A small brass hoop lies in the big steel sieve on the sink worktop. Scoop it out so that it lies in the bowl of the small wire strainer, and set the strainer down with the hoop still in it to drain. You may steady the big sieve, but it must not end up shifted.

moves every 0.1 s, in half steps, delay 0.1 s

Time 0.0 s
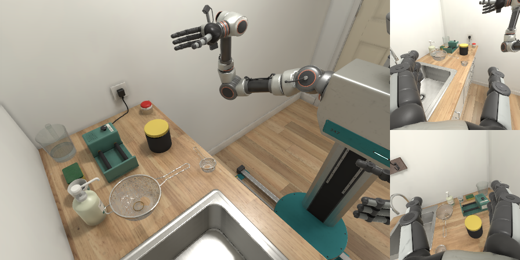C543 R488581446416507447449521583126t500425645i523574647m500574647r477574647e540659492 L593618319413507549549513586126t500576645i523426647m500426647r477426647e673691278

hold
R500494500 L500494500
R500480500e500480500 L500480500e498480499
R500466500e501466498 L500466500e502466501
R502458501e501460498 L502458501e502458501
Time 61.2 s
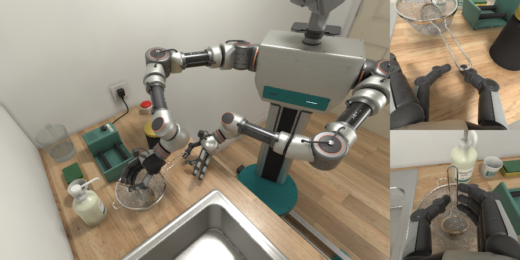C543 R436665356428554457446495584012t500482645i523514646m500512646r477511646e458604457 L483683397416547471467500595014t500517645i523398629m500485647r477397629e598640364

hold
Rt500526487i500488495m500486493r500486494
Rt500529485i500486495m500484493r500484494
Rt500531482i500485494m500482492r500483492
R500500500501500498500 L502500501
hold
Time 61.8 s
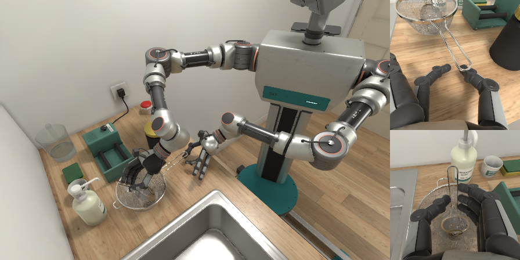C543 R436665356428555457446495584012t500483645i523514646m500512645r477511646e458604457 L483683397416547471467500595014t500517645i523398629m500485647r477397629e598640364

R500500500501500498500t500528485m500483493r500483493 L502500501
R502500501t500523489i500488496m500486494r500486494 L503500502
R502500501501500498500t500521490i500489496m500487494r500487494
hold
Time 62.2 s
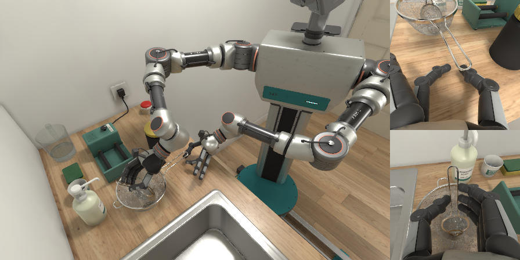C543 R436665356429556458446495584012t500483644i523514646m500513646r477512647e458604457 L484683397417547471467500595014t500517645i523398629m500485647r477397629e598640364

hold
R498498499
R498496499
R500496500
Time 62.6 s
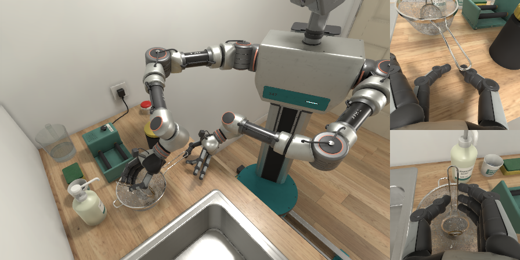C543 R436665356429556458446495584012t500483644i523514646m500513646r477512646e458604457 L484683397417547471467500595014t500517645i523398629m500485647r477397629e598640364

R502498501
R503500502
R505502503
hold
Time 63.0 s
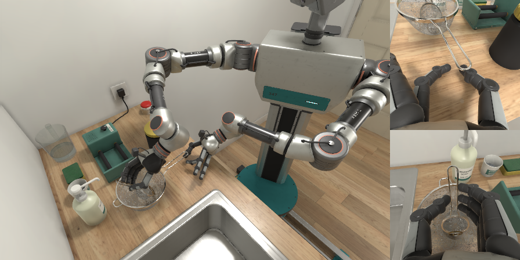C543 R436665356429556458446495584012t500483644i523514646m500513646r477512646e458604457 L484683397416547471467500595014t500517645i523398629m500485647r477397629e598640364

hold
hold
R502500501
R503500502
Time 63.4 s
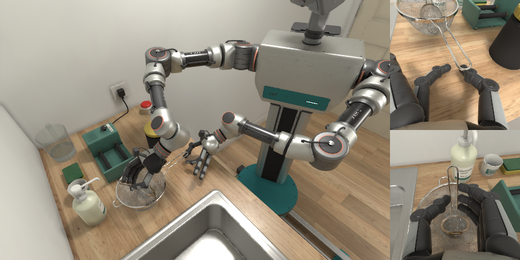C543 R437665357429556458446495584012t500483644i523514646m500513646r477512646e458604457 L484683397416547471467500595014t500517645i523398629m500485647r477397629e598640364

R503500502
R503502502
hold
hold
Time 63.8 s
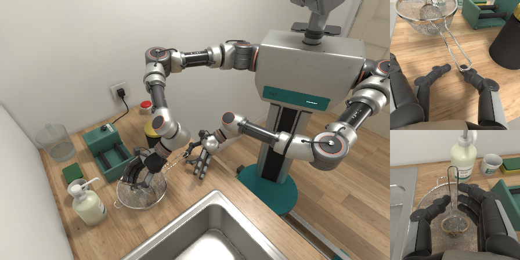C543 R437665357429556458446495584012t500483644i523514646m500513646r477512646e458604457 L484683397416547471467500595014t500517645i523398629m500485647r477397629e598640364

Rt500525488i500487494m500485493r500485493
Rt500527486i500485494m500483493r500484493
Rt500530484i500483493m500482492r500482492
hold
R497500498
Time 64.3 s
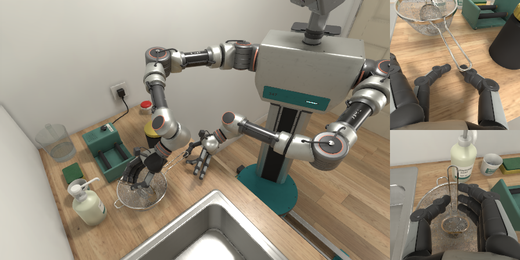C543 R437665357429556458446495584012t500483644i523514646m500513646r477511646e458604457 L484683397416547471467500595014t500517645i523398629m500485647r477397629e598640364

R493498496501500498500 L499500502
R495496497499500502500t500528485i500485493m500483492r500483492 L501500503e498492499
R498494499497500505500t500523489i500488495m500486494r500486494 L502498501e497488498
R502494501496500507500t500521491i500489496m500487495r500487495 L500494500e497486498
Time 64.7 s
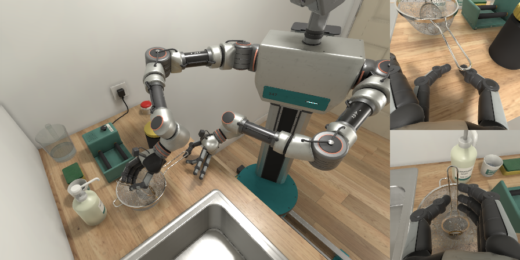C543 R436665356428555458446495584012t500483644i523513646m500512646r477512646e458604457 L484683398416547471467500595014t500517645i523398629m500485647r477397629e598639364

R503496499497500508500 L498488499501500503500e498482496
R501496498 L498482496498500506500e493470496
R501496496501500503500 L496476492497500508500e492458494
R501496496503500502500 L493472493497500508500e491454496
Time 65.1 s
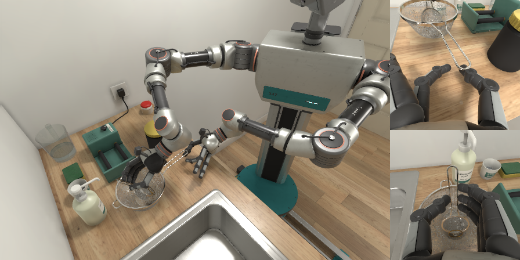C543 R437664356426552457446494584012t500483645i523514646m500513646r477512646e458604457 L484680397415544471467500595014t500517645i523398629m500485647r477397629e597635363

R501496498 L493474493498500506500e487452501
R499496497502500501500 L494476494498500506500e490454501
R499496497502500501500 L494478494497500505500e492458502
R499498497 L496488495498500503500e492474504
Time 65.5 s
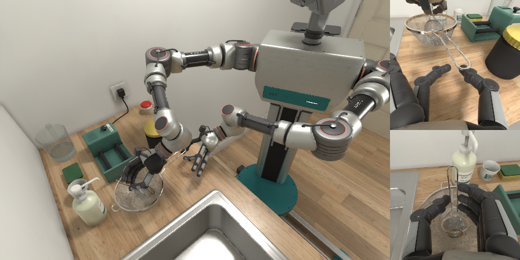C543 R437663355426552458446492584012t500483645i523514646m500512646r477512646e459603456 L482674395413539470468500595014t500517645i523398629m500485647r477397629e595625363

hold
L500500500
hold
hold
R501498498502500501500 L498488496498500503500e496480502
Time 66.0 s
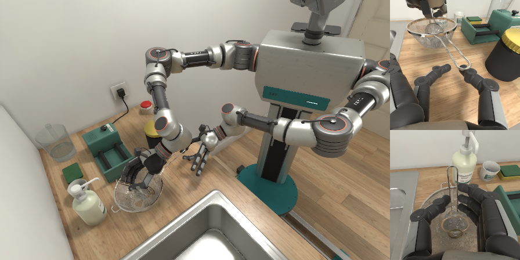C543 R436663355426552458446491584012t500483645i523514646m500512646r477512646e459603455 L482673395412538470468500595014t500517645i523398629m500485647r477397629e594621363

R501496498 L493478493498500506500e490456508
R502496497502500501500 L490474491497500508500e485446512
R502496497503500502500 L490474491497500508500e487446515
R502496497 L490474491497500508500e487442520
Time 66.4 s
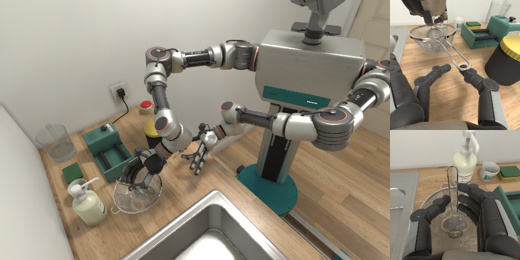C543 R437662355425552458446490584012t500483645i523514646m500512646r477512646e459603455 L480669394411533469468500595014t500517645i523398629m500485647r477397629e592613364

R502496497502498501500 L491476489498500506500e489446519
L494484494e490468515
R500500500 L499496497499498502500
hold
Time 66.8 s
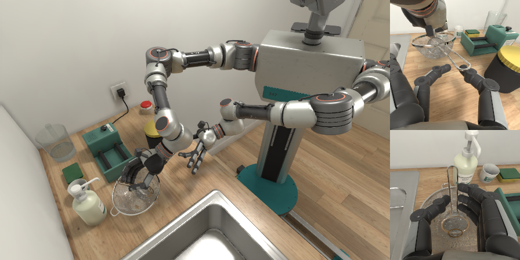C543 R437661354425551458446488583012t500483645i523514646m500512646r477511646e459602454 L479664392409529469468500595014t500517645i523398629m500485647r477397629e590603368

hold
R504498501501500503500
R511496502500498507500
R512496503497498508500
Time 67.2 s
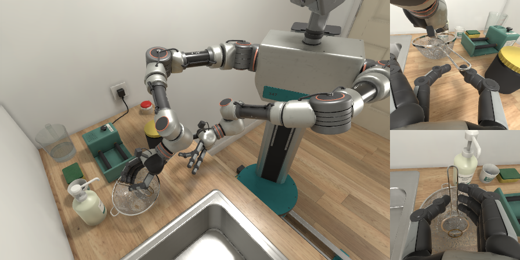C543 R437661354425551459446487583012t500483645i523514646m500512646r477511646e459602454 L479664392409528469467500594014t500517645i523398629m500485647r477397629e590603368

R509496504497498505500
R505498503498500503500
hold
hold
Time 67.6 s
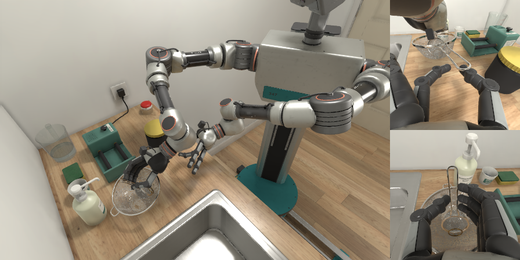C543 R439660355423547457445487583012t500483645i523514646m500512646r477511646e459602454 L479664392409528469467500594014t500517645i523398629m500485647r477397629e590604368

hold
R498500499
R498498499
R498498499501500498500
R498498499
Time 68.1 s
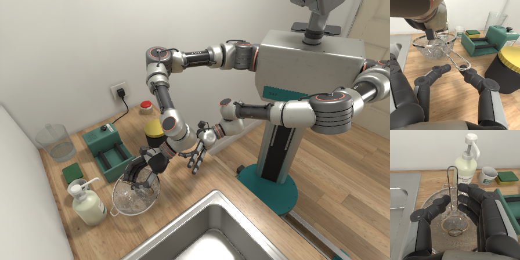C543 R439660355423547457446487583012t500483645i523514646m500512646r477512646e459602454 L479664392409528468467500594014t500517645i523398629m500485647r477397629e590604368

R498498499502500497500
R498498499503500495500
R497500498503500495500
hold
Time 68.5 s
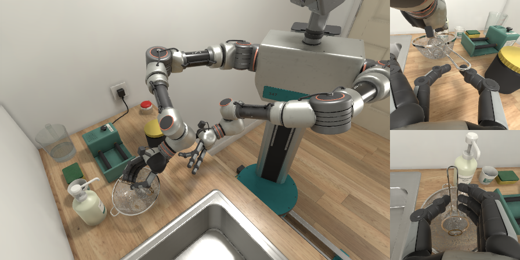C543 R439660355424549458445486583012t500483645i523514646m500512646r477511646e459602454 L479664392409528468467500594014t500517645i523398629m500485647r477397629e590604368

hold
Lt500499499
hold
hold
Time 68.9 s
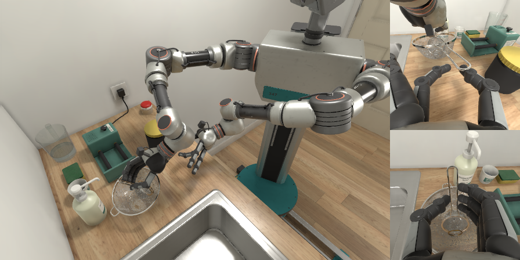C543 R438660354425551458445487583012t500483645i523514646m500512646r477512646e459602454 L479664392409528468467500594014t500517645i523398629m500485647r477397629e590604368

R500498500499500502500
R500498500497500505500
R500500500498498506500 Lt500501501
R500502500497498505500
